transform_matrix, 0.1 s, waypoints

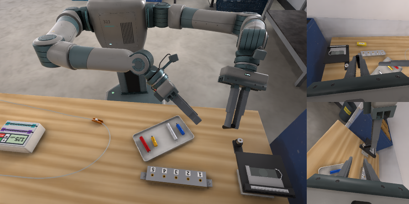R 717 302 139, 44 66 -61, 82 -3 57, 44. L 776 398 175, 71 -28 -64, -20 -96 20, 13. Camera 1063 158 635, -65 1 -76, 5 100 -3
right matrix: -0.359 0.822 0.443 0.717 0.750 -0.029 0.661 0.302 0.556 0.569 -0.605 0.139; gripper: 0.044
left matrix: 0.674 -0.196 0.713 0.776 0.014 -0.961 -0.277 0.398 0.739 0.197 -0.644 0.175; gripper: 0.013

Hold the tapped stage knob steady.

right matrix: -0.259 0.837 0.482 0.729 0.669 -0.204 0.715 0.331 0.697 0.507 -0.508 0.140
left matrix: 0.552 -0.252 0.795 0.780 -0.017 -0.956 -0.292 0.422 0.834 0.148 -0.532 0.179; gripper: 0.000
